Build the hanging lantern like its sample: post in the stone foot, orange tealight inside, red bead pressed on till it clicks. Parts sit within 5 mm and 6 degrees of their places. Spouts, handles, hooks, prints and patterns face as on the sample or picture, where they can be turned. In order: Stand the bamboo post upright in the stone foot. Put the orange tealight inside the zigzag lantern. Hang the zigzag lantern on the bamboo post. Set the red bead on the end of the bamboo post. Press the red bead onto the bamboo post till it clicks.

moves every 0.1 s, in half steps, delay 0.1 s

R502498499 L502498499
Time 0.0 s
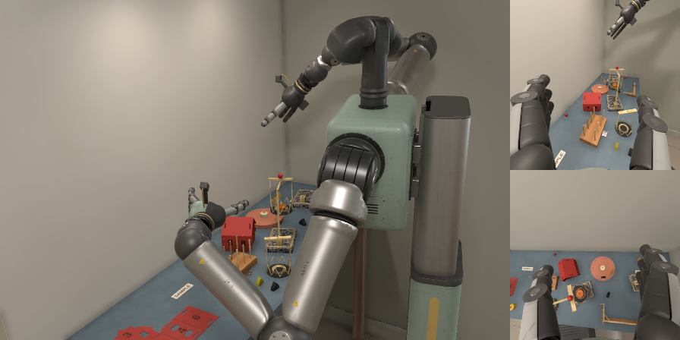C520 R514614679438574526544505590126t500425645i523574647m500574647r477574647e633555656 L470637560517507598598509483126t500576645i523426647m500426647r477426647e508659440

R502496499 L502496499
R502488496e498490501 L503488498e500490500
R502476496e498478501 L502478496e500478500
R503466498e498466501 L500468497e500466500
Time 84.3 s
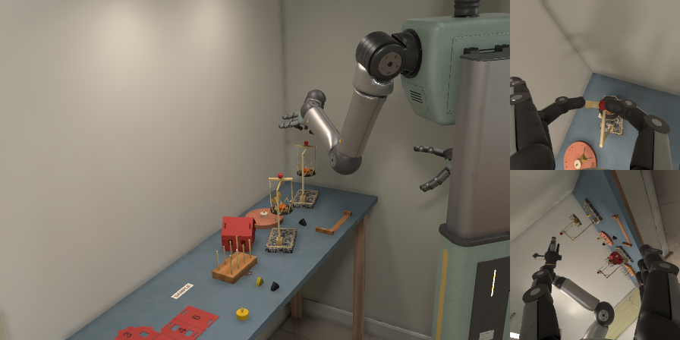C520 R642661664413533536504578438126t500425645i523574647m500574647r477574647e764606599 L547641736490569572591536478026t500523629i523400631m500479631r477400631e565631613

hold
L500498497500500500500
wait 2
Lt500503504m500497503
Lt500515513m500484513
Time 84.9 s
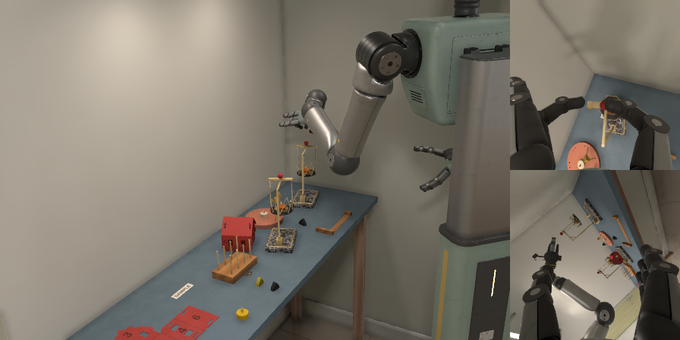C520 R642661664413533536504578438126t500425645i523574647m500574647r477574647e764606599 L547641736489569572591537478027t500523630i523400631m500478631r477400631e564631612

Lt500535518m500464517
Lt500546512m500455511
Lt500538504m500468504
Lm500480499
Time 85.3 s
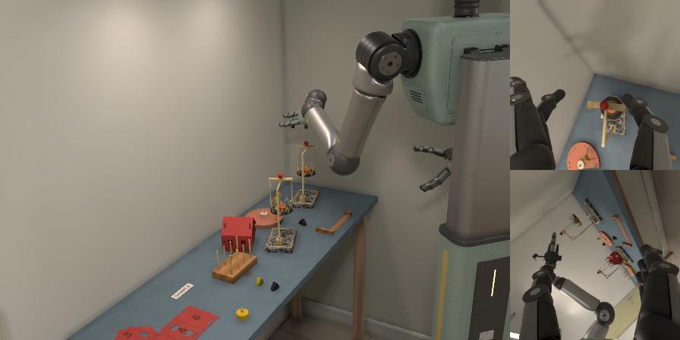C520 R642661664413533536504578438126t500425645i523574647m500574647r477574647e764606599 L547641736489569572591537478113t500565647i523400631m500434648r477400631e564631612

Lt500511498
hold
Lt500501499i500498498m500500499r500498498
L500500497501502502500t500496500m500505500
L501500494502504503500t500492500m500508500
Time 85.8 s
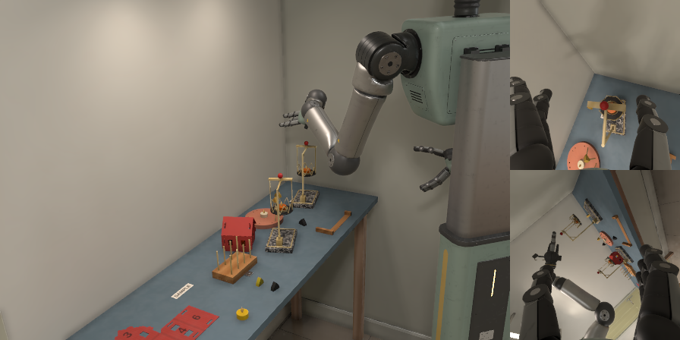C520 R642661664413533536504578438126t500425645i523574647m500574647r477574647e764606599 L548641736490568572590537478126t500573645i523400632m500428647r477400632e564631612

L499498488503506508500t500490500m500509500
L498496484507508512500t500490499m500510499
L498498481509510516500t500491499m500510499
L497498480509512518500t500493499m500510499
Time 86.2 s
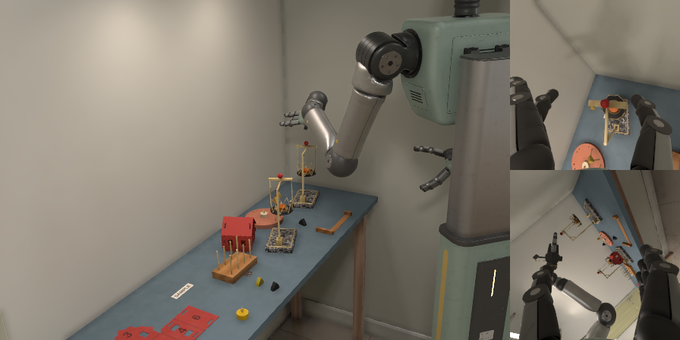C520 R642661664413533536504578438126t500425645i523574647m500574647r477574647e764606599 L548641734489565575586544475106t500563645i523400632m500439647r477400632e559631606

L497498480510512520500t500494500m500510500
L498500481510512520500t500494500m500511500
L500500483510510520500t500493500m500511500
L498500484511510522500t500492500m500512500
